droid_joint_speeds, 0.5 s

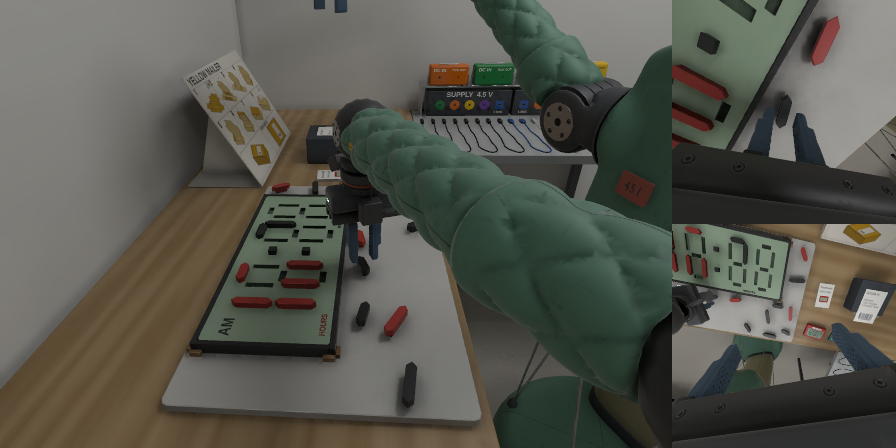R joints -4 126 31 109 -47 98 -146, 555 -419 408, 0 0 -100, 0 -100 0, 110. L joints 100 16 -92 111 99 -87 -1, 600 -148 51, 0 0 -100, -100 9 0, 24. Torso joints 464. Camera 832 403 450, -28 -82 -50, -94 33 -3

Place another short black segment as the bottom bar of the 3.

[0.00, 0.00, 0.00, 0.00, 0.00, 0.00, 0.00, 0.00, -0.03, 0.00, -0.02, 0.01, -0.04, 0.02, 0.00, 0.78, 0.000]
